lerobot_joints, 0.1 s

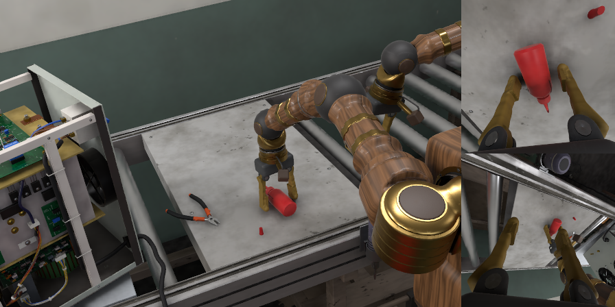R joints 112 14 74 96 103 61 -107, 465 45 197, 16 25 -95, -13 96 24, 68. L joints 104 -14 -24 56 33 -57 -7, 589 217 22, -6 0 -100, -11 99 0, 68. Torso joints 328. Camera -462 639 876, 81 -24 -53, -35 -93 -11
{"right_j1.pos": 111.9, "right_j2.pos": 13.6, "right_j3.pos": 73.5, "right_j4.pos": 96.0, "right_j5.pos": 103.2, "right_j6.pos": 61.0, "right_j7.pos": -106.9, "right_grip.pos": 68, "left_j1.pos": 104.0, "left_j2.pos": -13.8, "left_j3.pos": -23.7, "left_j4.pos": 56.1, "left_j5.pos": 32.6, "left_j6.pos": -56.7, "left_j7.pos": -6.8, "left_grip.pos": 68, "t1.pos": 327.8}

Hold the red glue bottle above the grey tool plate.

{"right_j1.pos": 111.9, "right_j2.pos": 13.6, "right_j3.pos": 73.5, "right_j4.pos": 96.0, "right_j5.pos": 103.2, "right_j6.pos": 61.0, "right_j7.pos": -106.9, "right_grip.pos": 68, "left_j1.pos": 103.7, "left_j2.pos": -13.7, "left_j3.pos": -23.6, "left_j4.pos": 56.0, "left_j5.pos": 32.7, "left_j6.pos": -56.2, "left_j7.pos": -6.9, "left_grip.pos": 68, "t1.pos": 327.8}
